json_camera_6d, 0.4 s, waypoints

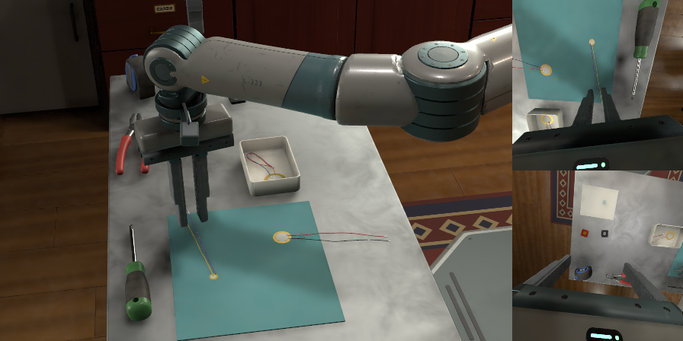R -110 -280 1484, 3 81 58, 13 58 -81, 128. L -95 64 1263, 3 81 58, -94 22 -26, 20. Camera 813, -3 -81 -58
{"right": {"position": [-0.110, -0.280, 1.484], "rotation": [0.991, -0.099, 0.092, 0.132, 0.576, -0.806], "gripper": 0.128}, "left": {"position": [-0.095, 0.064, 1.263], "rotation": [0.339, 0.539, -0.771, -0.940, 0.221, -0.259], "gripper": 0.020}}

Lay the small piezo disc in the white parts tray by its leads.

{"right": {"position": [-0.110, -0.280, 1.484], "rotation": [0.991, -0.098, 0.092, 0.132, 0.576, -0.807], "gripper": 0.128}, "left": {"position": [-0.095, 0.076, 1.273], "rotation": [0.339, 0.540, -0.770, -0.940, 0.220, -0.260], "gripper": 0.020}}
